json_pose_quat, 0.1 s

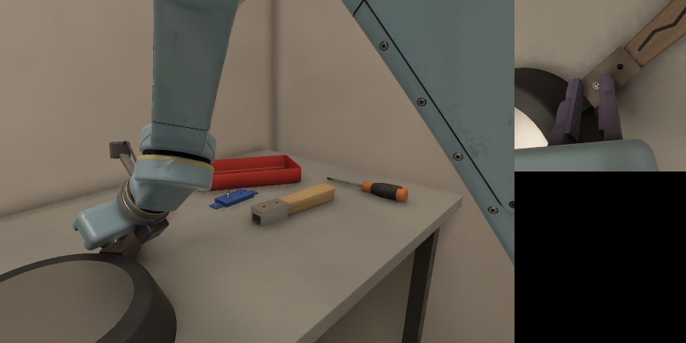R 612 96 51, 71 13 -69, 18 -98 0, 18. Camera 141 272 293, 68 -67 -31, -70 -71 -1
{"arm": {"position": [0.612, 0.096, 0.051], "rotation": [0.038, -0.917, -0.083, -0.389], "gripper": 0.018}}

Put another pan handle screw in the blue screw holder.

{"arm": {"position": [0.613, 0.097, 0.046], "rotation": [0.038, -0.916, -0.083, -0.390], "gripper": 0.013}}
